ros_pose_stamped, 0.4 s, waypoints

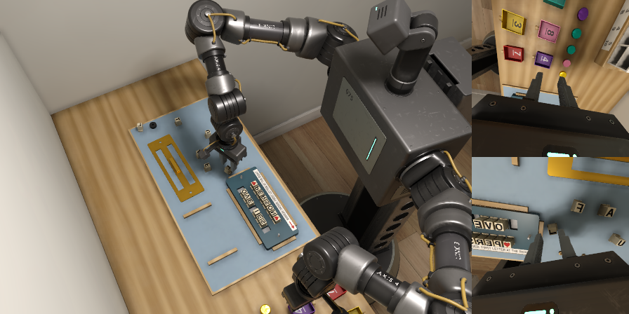R 438 -163 886, 0 0 -100, 50 -87 -1, 31. L 420 330 998, 0 0 -100, 99 13 0, 31. Base. Camera 655 539 2061, -18 -51 -84, -94 34 -1
right_pose: {position: {x: 0.4376, y: -0.1631, z: 0.8857}, orientation: {x: -0.967, y: -0.257, z: 0.001, w: 0.003}}
right_gripper: {position: 0.0308}
left_pose: {position: {x: 0.4196, y: 0.3297, z: 0.9979}, orientation: {x: -0.658, y: -0.753, z: 0.000, w: 0.000}}
left_gripper: {position: 0.0308}
base: {forward: 0.0000, left: 0.0000, turn_left: 0.000}

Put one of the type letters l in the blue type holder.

right_pose: {position: {x: 0.4393, y: -0.1678, z: 0.8825}, orientation: {x: -0.970, y: -0.244, z: 0.002, w: 0.001}}
left_pose: {position: {x: 0.4197, y: 0.3303, z: 0.9978}, orientation: {x: -0.658, y: -0.753, z: 0.000, w: 0.000}}
